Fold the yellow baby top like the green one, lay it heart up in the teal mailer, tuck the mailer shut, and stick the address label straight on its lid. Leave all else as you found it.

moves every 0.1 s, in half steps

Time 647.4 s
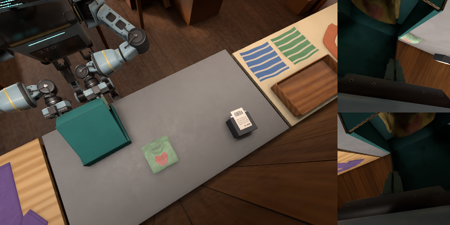C571 R383695294538530413592488537003e296659307 L431695321554529421580512559003e468664401

R501510504495498496500 L497514503494502498500
R500512506493498496500 L496518505492500497500
R498514506491498495500 L496518505492500497500e495510496
R498516506491500495500 L496520505492500497500
R497518508491500495500 L494520504491502495500
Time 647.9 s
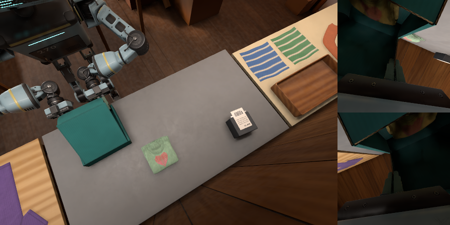C571 R382698295539522411592487537003e298662307 L430699322556520419580514558003e467667400

R497520508490498492500 L494522506491502495500
R497520508490498492500 L496522505491502495500
R498518506489498494500 L496522505491500497500
R500518506491498495500e511516504 L496522505491500497500
R498518506491498495500e511514504 L496520505491500497500
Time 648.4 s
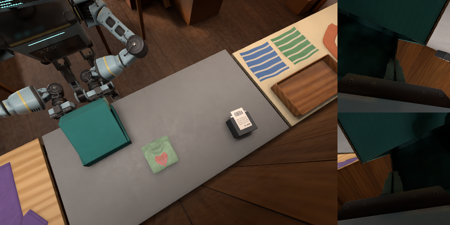C571 R382703297540510409591486539003e300668308 L429704324556509418581515557003e465673399

R498518506491498495500e509516503 L497518503492502497500
R498516506493498496500e508516503 L497516503495502496500e493508496
R501514504495498496500 L497514503494502498500e493506496
R501508503497498497500 L497510501
hold
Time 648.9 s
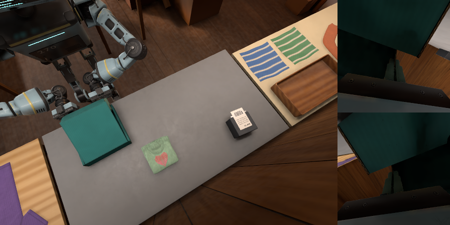C571 R381707298541502409590485540003e302672309 L429707325556501417582515556003e463676398

hold
hold
R500500500502498501507
R501500498502500501510
R499498497500500500500
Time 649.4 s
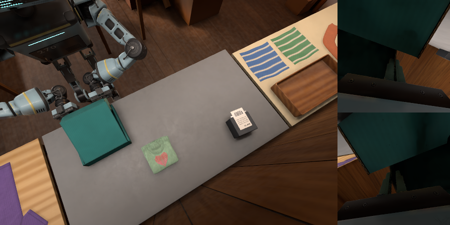C571 R381707298541503409590485540013e302672309 L429708325556501417582515556003e463676398

R499500497500500500505
R497500497
R499500497500500500504
R498500499
R497500501
